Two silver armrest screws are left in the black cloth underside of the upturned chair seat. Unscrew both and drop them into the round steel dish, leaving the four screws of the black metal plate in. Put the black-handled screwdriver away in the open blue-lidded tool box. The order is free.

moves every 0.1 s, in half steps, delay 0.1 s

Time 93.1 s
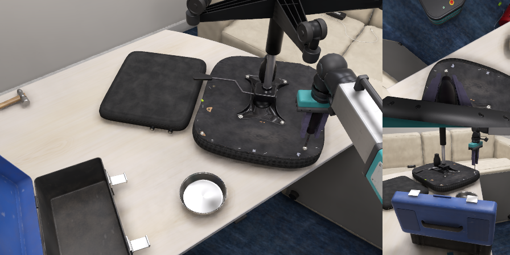C550 R585732437499600500400499499032e590661412

R500506500500408498500
R500506500500406498500
R500506500500406500500
R500506500500406500500
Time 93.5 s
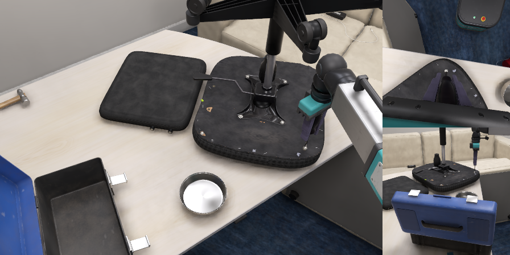C550 R585732437500600500422500437032e589661412

R500506500500406500500
R500506500500406498500
R500506500500406498500
R500506500500406500500
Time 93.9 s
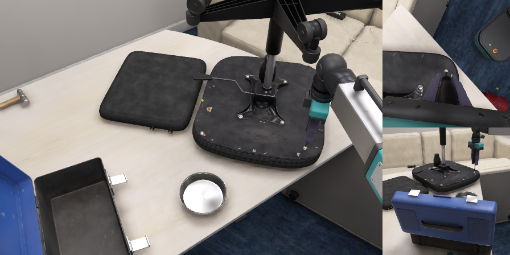C550 R585732437500600500478500402032e589661412

R500506500500406500500
R500506500500406500500
R500506500500406500500
R500506500500406500500
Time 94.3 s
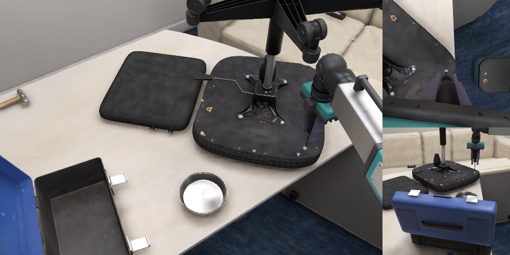C550 R585732436500600500543500410032e589661412

R500506500500406500500
R500506500500406500500
R500506500500406500500
R500506500500408500500
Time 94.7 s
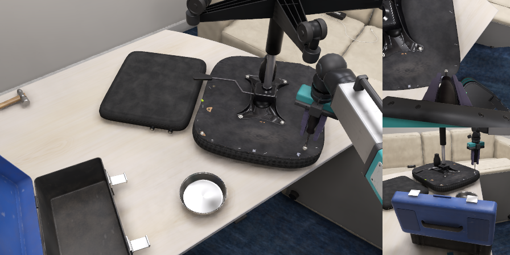C550 R585732436500600500586500449032e589661412

R500502500500436500500
R500498500
R500496500500522500500
R500496500500564500500
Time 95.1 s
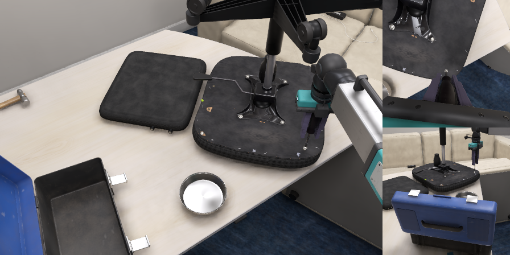C550 R585732436500600500599500489032e589661412

R500498502500586500500
R500500502500590500500
R500500502500590500500
R500500500500592500500
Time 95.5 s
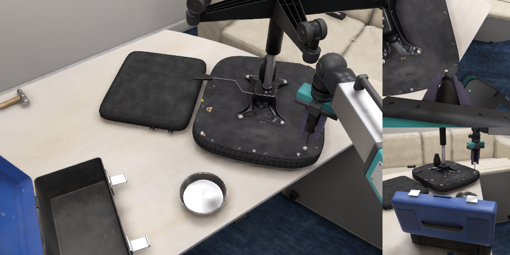C550 R585732437500600500575500434032e589661412

R500500500500592500500
R500500500500592500500
R500500500500590500500
R500500500500590500500
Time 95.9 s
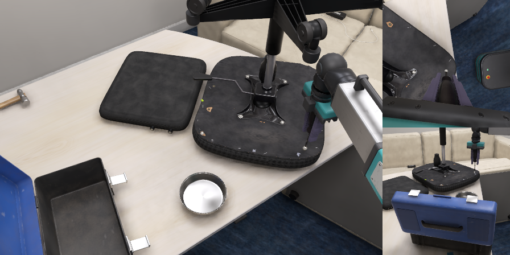C550 R585732437500600500518500402032e590661412

R500500500500590500500
R500498500500592500500
R500498500498592500500
R500500500498592500500
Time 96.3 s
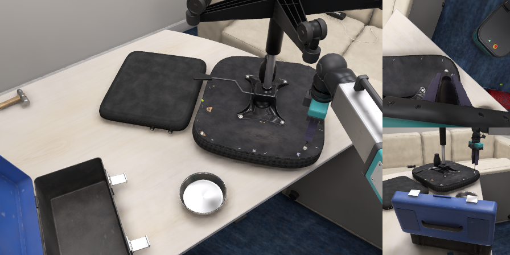C550 R585732437500600500454500411032e589661412

R500500502500590500500
R500500500500590500500
R500500500500590500500
R500500500500592500500
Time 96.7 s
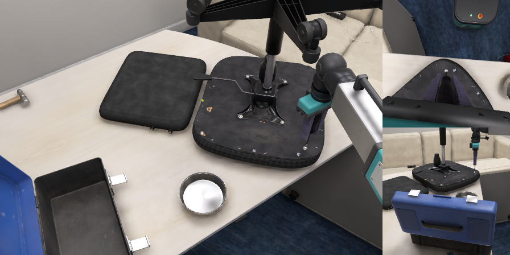C550 R585732437500600500409500459032e589661412

R500500500500592500500
R500502500500568500500
R500504500500532500500
R500506500
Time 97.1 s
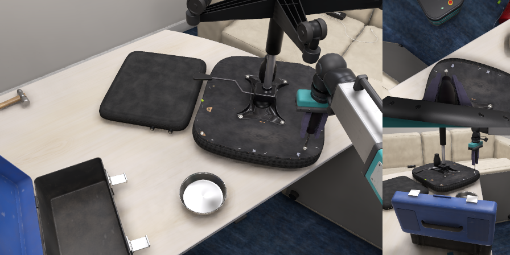C550 R585732437500600500401500512032e589661412

hold
hold
R500506500500462500500
R500506500500426500500
R500506500500408500500
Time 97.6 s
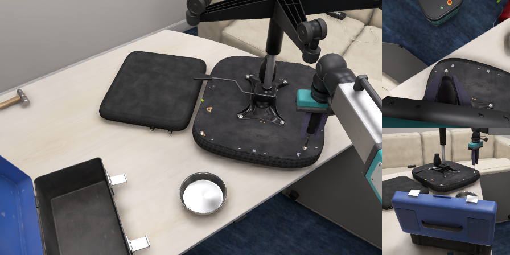C550 R585732437500600500400500504032e589661412

R500506500500406500500
R500506500500406500500
R500506500500406500500
R500506500500406500500
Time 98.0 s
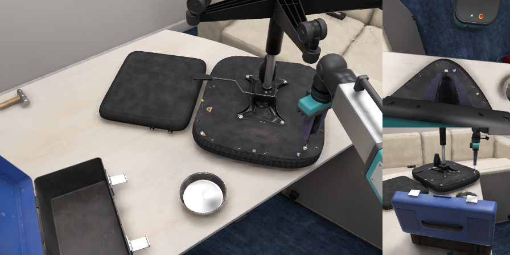C550 R585732437500600500418500443032e590661412

R500506500500406500500
R500506500500406500500
R500506500500406500500
R500506500500406498500
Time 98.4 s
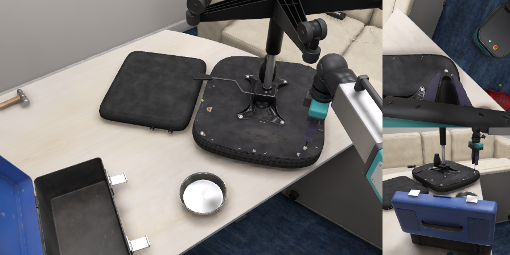C550 R585732437499600500471500404032e590661412

R500506500500406498500
R500506500500406500500
R498506500500406500500
R498506500500406500500
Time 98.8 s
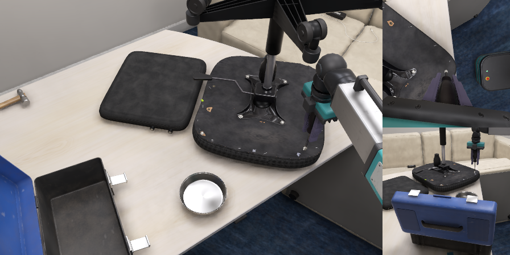C550 R586732437500600500536500407032e589661412

R496504499498406502500
R498504498498406502500
R498506498500406502500
R500506498500408500500
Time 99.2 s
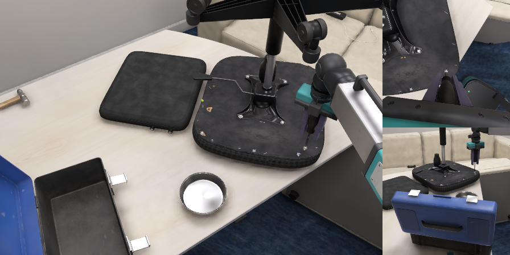C550 R585732437500600500586500449032e589661412

R500502498498436500500
R500498500
R500496500500522500500
R500496500500564500500
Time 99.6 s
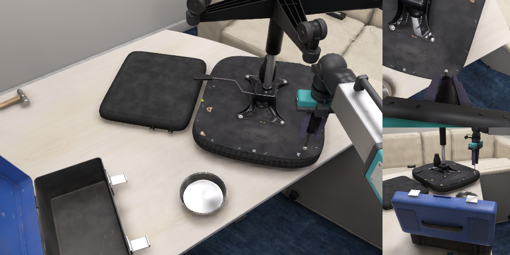C550 R585732436500600500600500491032e589661412

R500498500500586500500
R500500502500590500500
R500500500500592500500
R498500500500592500500
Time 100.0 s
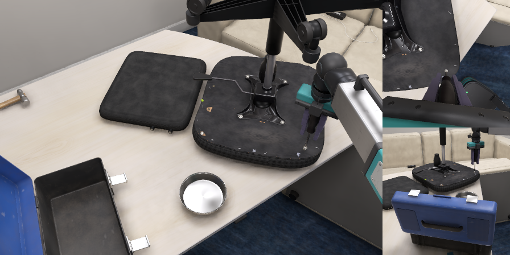C550 R585731437500600500580500441032e589660412

R500500500500592500500
R500500500500592500500
R500500500500592500500
R500500500500592500500
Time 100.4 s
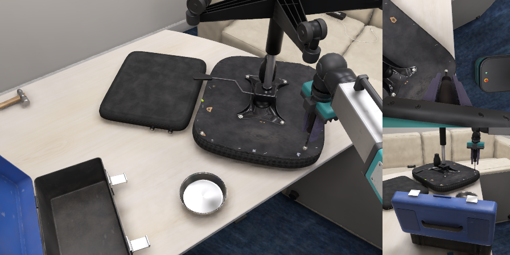C550 R585731437500600500526500403032e589661412

R500500502500592500500
R500500502498592500500
R500498500498592500500
R500498500500592500500
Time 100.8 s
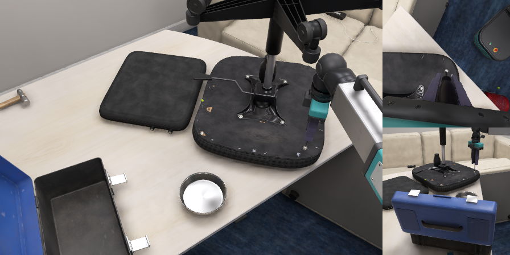C550 R585732437500600500460500408032e589661412

R500500500500592500500
R502500500500592500500
R502500500500592500500
R500500500500592500500
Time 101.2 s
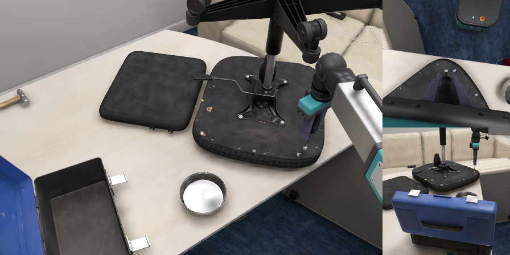C550 R585732437500600500412500453032e589661412

R500500500500592500500
R500500500500586500500
R500502500500554500500
R500506500
